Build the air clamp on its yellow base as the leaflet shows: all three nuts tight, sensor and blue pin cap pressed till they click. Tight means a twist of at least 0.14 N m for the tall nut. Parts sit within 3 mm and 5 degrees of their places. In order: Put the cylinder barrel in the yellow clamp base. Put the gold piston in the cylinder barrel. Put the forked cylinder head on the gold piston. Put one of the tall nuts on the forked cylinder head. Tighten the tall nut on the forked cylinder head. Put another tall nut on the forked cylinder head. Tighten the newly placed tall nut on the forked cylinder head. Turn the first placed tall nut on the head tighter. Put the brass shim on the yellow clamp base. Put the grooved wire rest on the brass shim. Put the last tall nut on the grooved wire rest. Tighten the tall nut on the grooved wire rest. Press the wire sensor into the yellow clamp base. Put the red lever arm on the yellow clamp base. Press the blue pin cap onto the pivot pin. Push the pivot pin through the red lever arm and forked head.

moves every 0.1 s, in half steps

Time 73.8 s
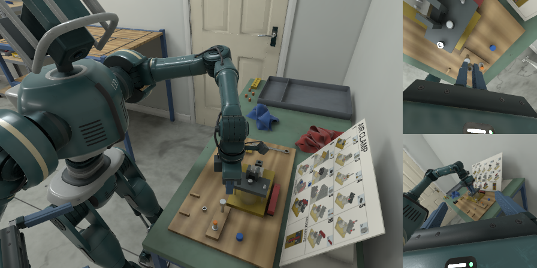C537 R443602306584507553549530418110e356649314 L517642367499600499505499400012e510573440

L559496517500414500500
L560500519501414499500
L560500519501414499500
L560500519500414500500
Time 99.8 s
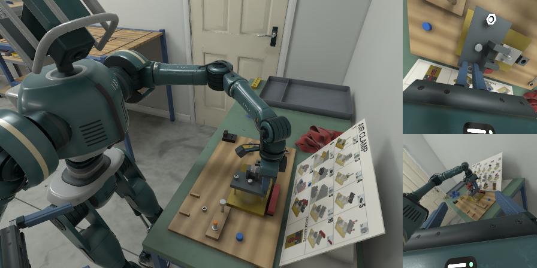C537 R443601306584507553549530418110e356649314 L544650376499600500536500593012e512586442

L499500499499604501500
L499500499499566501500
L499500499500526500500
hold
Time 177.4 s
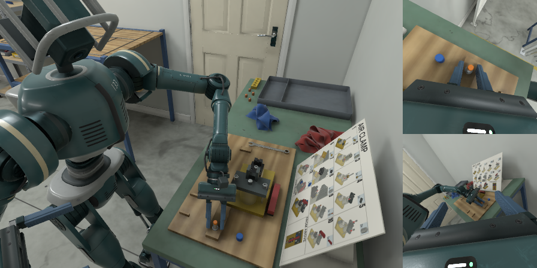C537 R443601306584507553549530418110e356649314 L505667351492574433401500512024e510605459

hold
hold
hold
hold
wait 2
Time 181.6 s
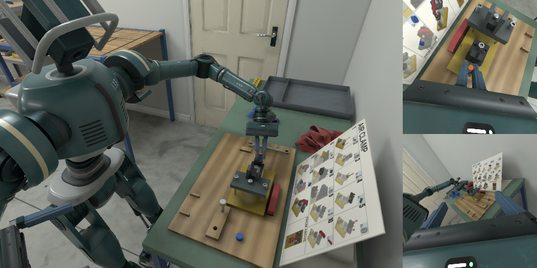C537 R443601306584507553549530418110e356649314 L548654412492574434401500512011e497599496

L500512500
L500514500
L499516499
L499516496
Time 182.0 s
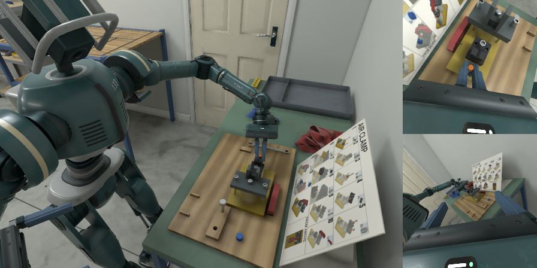C537 R443601306584507553549530418110e356649314 L548656412492574433401500512011e497599496

L499522496503500500500
L497528494
L499532493
L499532493504500502500
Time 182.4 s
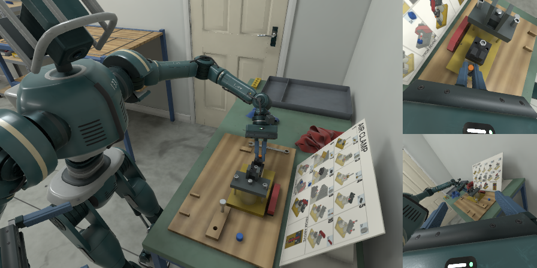C537 R443601307584507553549529418110e356649314 L548656412493574433401500511011e497600496

hold
hold
L499516496503500500500
L500502500501500501500
L500498500
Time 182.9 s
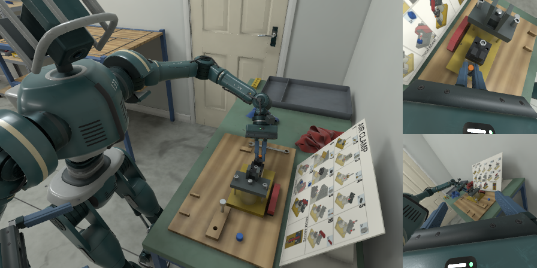C537 R443602306584507553549530418110e356649314 L548656412492574433401500511011e497600496

L500494500
hold
hold
L500496500
L500498500500500500510
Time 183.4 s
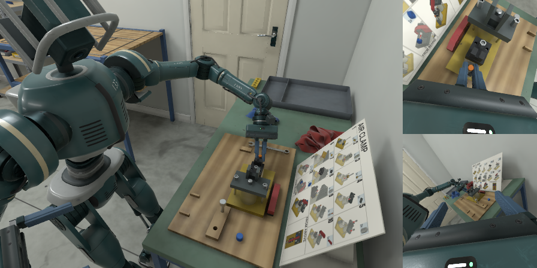C537 R443601306584507553549530418110e356649314 L548656412492574434401499511011e497600496

hold
hold
hold
hold
hold
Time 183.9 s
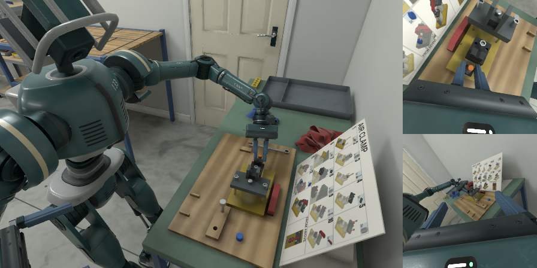C537 R443601306584507553549530418110e356649314 L548656412492574433401500511021e497600496

L500482500
L500460500
L500442503
L500434506500500500519
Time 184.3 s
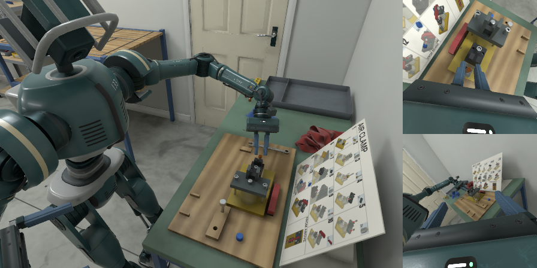C537 R443601306584507553549530418110e356649314 L548647412492574434401500511022e497597497

L501424510e495466512
L502418511
L501426513
L500442508
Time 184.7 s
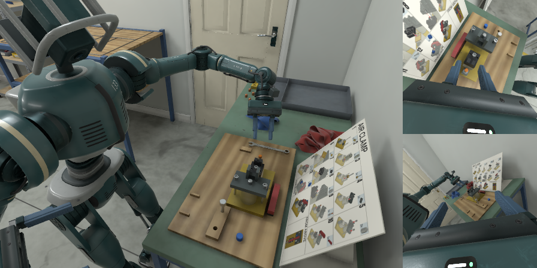C537 R443601306584507553549530418110e356649313 L548631414492574433401500511040e496591499

L500468506
hold
hold
hold
B500500503
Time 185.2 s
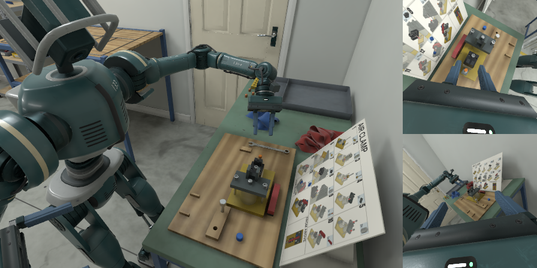C537 R443601306584507553549530418110e356649313 L548629415492574433401499511040e496590499

B500501511
L501500501 B500502522
B501503534
L501500501 B501504545
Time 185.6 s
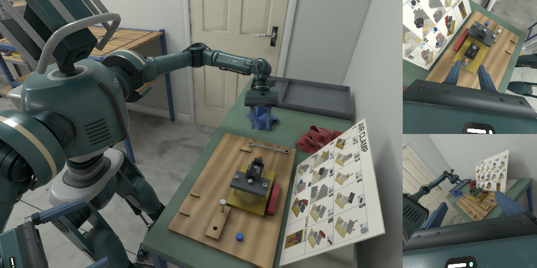C537 R451601310580507559555530422110e362649311 L547629426497574433400500504040e490590505

B501505556
B501506564
B501506571
B501506576
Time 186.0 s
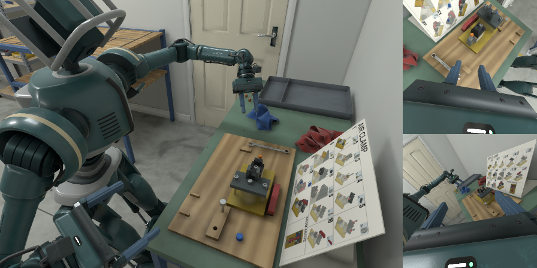C537 R469601324567507574569530434110e380649308 L541629456510574434401499485040e472590522

B500506579
B501507581
B501507580
B501507578
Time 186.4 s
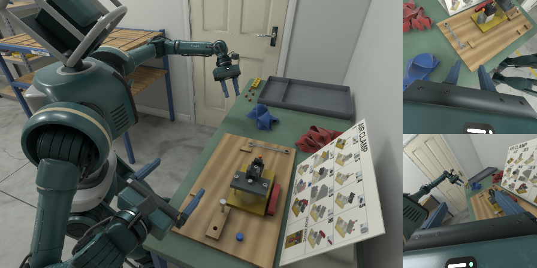C537 R487601344548507587583530452110e404649308 L526629490525574438407499462040e443590537

B501506574
B501506568
B501505561
B500504551
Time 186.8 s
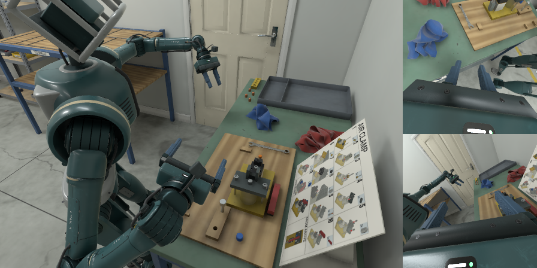C537 R498601364530507595590530469110e425649313 L509629514537574444416499445040e416590545

B500503541
B500503530
B501502518
hold
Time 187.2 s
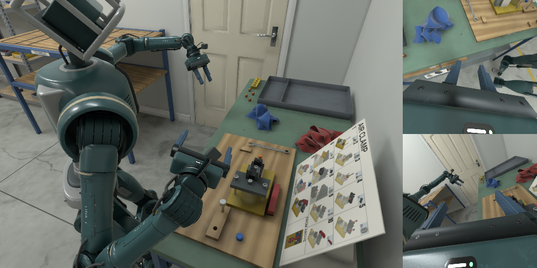C537 R501601372523507597592530476110e434649316 L500629523541574447421500439040e403590547

hold
hold
hold
hold
hold
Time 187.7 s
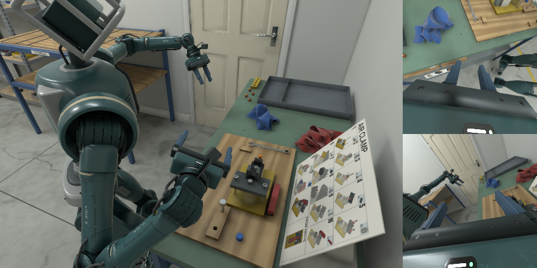C537 R501601372523507597592530476110e434649316 L500629523541574447421499439040e404590547

R533510500490512501460
R565520500480522502460
R584526500476528503460
R587528497474530502460
